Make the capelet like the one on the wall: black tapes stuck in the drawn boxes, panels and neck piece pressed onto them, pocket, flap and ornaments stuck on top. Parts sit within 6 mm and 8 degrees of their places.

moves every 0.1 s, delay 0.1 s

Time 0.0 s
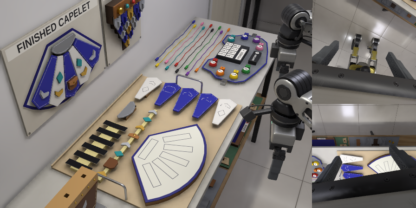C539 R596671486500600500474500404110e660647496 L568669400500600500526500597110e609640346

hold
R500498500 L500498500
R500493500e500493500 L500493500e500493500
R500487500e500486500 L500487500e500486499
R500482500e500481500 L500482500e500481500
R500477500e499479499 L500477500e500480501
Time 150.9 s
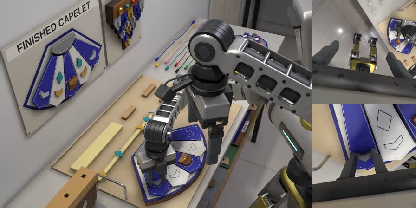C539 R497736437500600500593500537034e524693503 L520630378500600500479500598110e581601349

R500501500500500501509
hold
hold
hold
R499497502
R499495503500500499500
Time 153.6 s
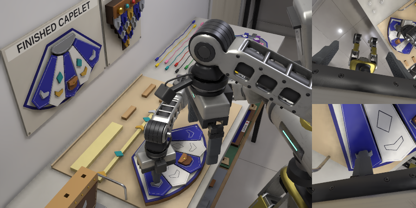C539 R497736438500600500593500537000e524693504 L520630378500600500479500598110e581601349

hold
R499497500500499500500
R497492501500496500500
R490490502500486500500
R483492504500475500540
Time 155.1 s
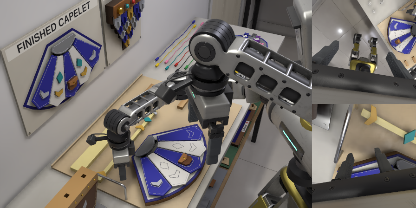C539 R467732444501600500469500595048e518682495 L520630378500600500479500598110e581601349

R473501505500462501500
R473502505500462500500
R476503505500465500500
R480504504500470501500
R486506503500479501500
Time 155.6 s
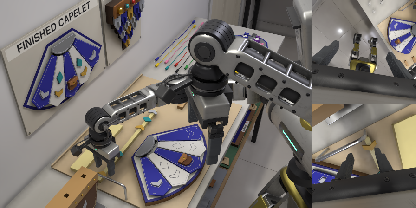C539 R453733447500600500417500556048e515679485 L520630378500600500479500598110e581601349

R491506502500488500500
R496504501500494500500
hold
hold
hold
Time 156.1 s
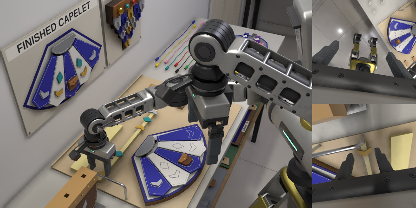C539 R451735448500600500411500546048e514679482 L520630378500600500479500598110e581601349

R500506501
R500511501
R500513500500501500500
R500511500
R500507500
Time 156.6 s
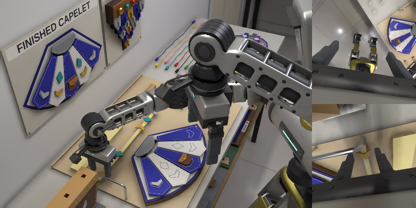C539 R451740448500600500412500547048e515681482 L520630378500600500479500598110e581601349

R500503500
hold
R500500500500500500478
hold
hold
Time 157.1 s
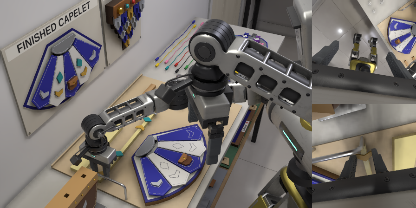C539 R451740448500600500412500547035e515682482 L520630378500600500479500598110e581601349

hold
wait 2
R500494500
R502486500500502500500
R512479499500510500500
R523476499500520500500
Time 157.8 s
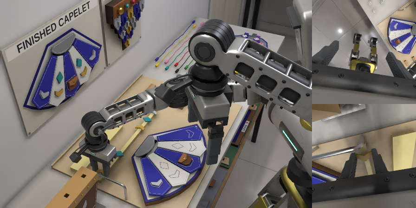C539 R453735448500600500415500553035e515680485 L520630378500600500479500598110e581601349

R533481500500530500500
R539490500500536499500
R542497500500538499500
R543499499500538499500
R543500499499539499500
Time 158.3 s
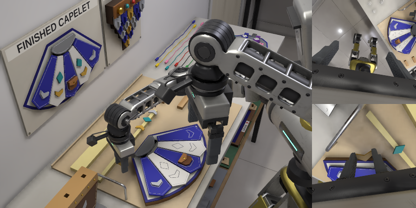C539 R471729447499600500457499590035e519681499 L520630378500600500479500598110e581601349

R543501500499539499500
R543501500500539499500
R543501499500539499500
R543502499500538499500
R541502499500538500500
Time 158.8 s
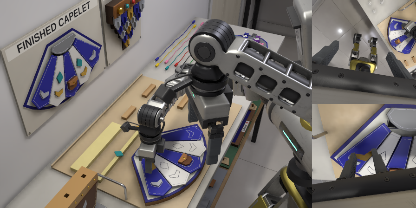C539 R495729447499600500529500596035e525685511 L520630378500600500479500598110e581601349

R537503499500535500500
R532505499500529499500
R523507499500520499500
R513508500500512499500
R505505500500506499500
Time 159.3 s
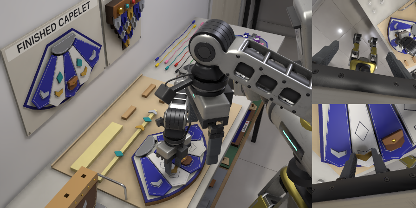C539 R511732446499600500573500569035e529688515 L520630378500600500479500598110e581601349

R501502500
hold
hold
R500504500
R499507500500499501500
R499507500
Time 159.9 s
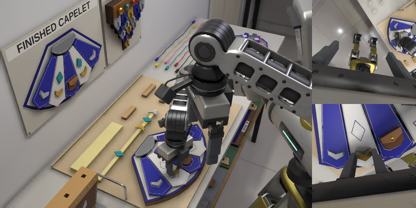C539 R512734447500600500575500566035e530690515 L520630378500600500479500598110e581601349

R500506500
R500504500
R500502500500500500510
R500501500500500500509
R500500500
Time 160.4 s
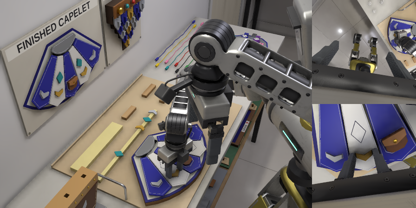C539 R512736446499600500574500567045e530690516 L520630378500600500479500598110e581601349

R499497501
R498495502500501499500
R498496502
hold
hold
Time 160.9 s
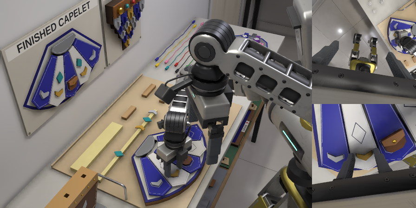C539 R511735447500600500575500566044e530690516 L520630378500600500479500598110e581601349

R500500500500500500460
R500500500499500500460
R500500500499500500486
hold
hold
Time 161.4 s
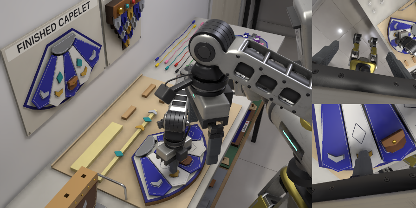C539 R511735447500600499575500566000e531690516 L520630378500600500479500598110e581601349

R500502500
R500504500
R500504500
R500503500
R500500500
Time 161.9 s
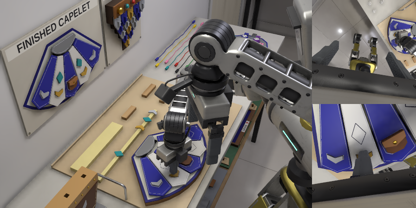C539 R511736447500600499575500566000e531690516 L520630378500600500479500598110e581601349

R500497500
R501496499
R501498498
R501501499
R500503500
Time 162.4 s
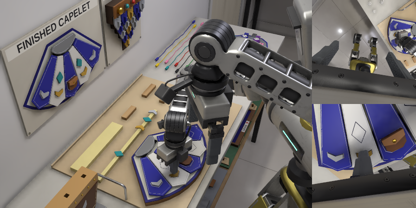C539 R512735447500600499575500566000e531690516 L520630378500600500479500598110e581601349

R500504500
R500504500
R500503500
hold
hold
R499496501
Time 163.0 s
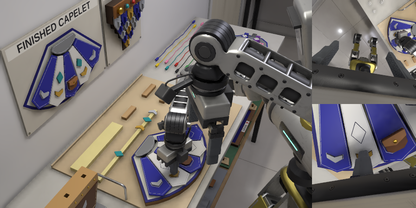C539 R512736447500600499575500566000e531690516 L520630378500600500479500598110e581601349

R495489503
R480485510500503500500
R464486518500506500533
R451491525500508500500
R443497530500509500500
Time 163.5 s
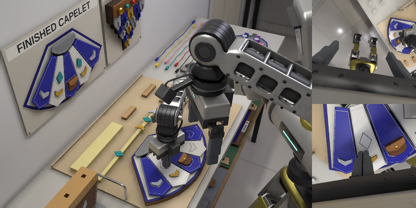C539 R500730453500600500579500562030e530686517 L520630378500600500479500598110e581601349

R440499532500510501500
R441501531501509501500
R446504527501508501500
R455508523500507501500
R470511515500505501500
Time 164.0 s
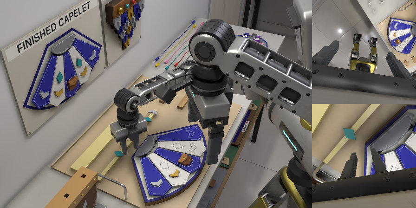C539 R470731469500600500588500547033e526684512 L520630378500600500479500598110e581601349

R485512507
R494508502
hold
hold
hold
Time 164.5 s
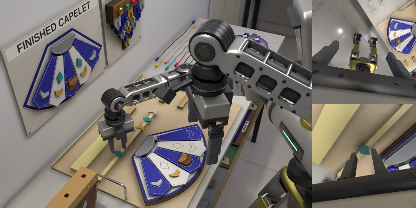C539 R464735472500600500589500545033e525685510 L520630378500600500479500598110e581601349

hold
R500506501
R501511501
R501512501500499499500
R500510500
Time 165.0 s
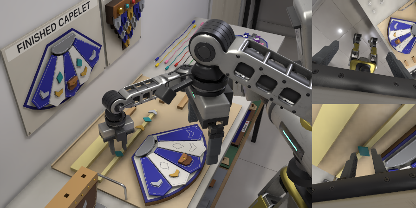C539 R464738472500600500589500545033e525686510 L520630378500600500479500598110e581601349

R500507499
R500503500
R500501500
R500500500500500501479
hold
